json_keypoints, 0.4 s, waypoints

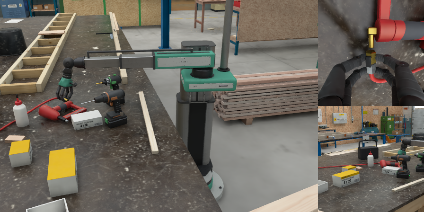R 127 -936 37, 15 -22 -96, 84 -49 24, 15, tips 19 -16 145, 18 16 144, -18 15 144, -18 -16 146. Camera 1999 -377 856, -90 4 -43, 4 100 0
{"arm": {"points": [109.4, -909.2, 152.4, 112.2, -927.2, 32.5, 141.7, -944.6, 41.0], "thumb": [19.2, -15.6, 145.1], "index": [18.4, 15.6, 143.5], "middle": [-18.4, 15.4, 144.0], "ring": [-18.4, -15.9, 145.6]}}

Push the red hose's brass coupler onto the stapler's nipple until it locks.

{"arm": {"points": [115.3, -901.4, 152.4, 123.8, -923.3, 34.3, 140.7, -933.8, 39.3], "thumb": [19.2, 14.3, 128.0], "index": [17.4, -23.5, 119.5], "middle": [-19.4, -22.8, 121.1], "ring": [-17.4, 26.3, 116.6]}}
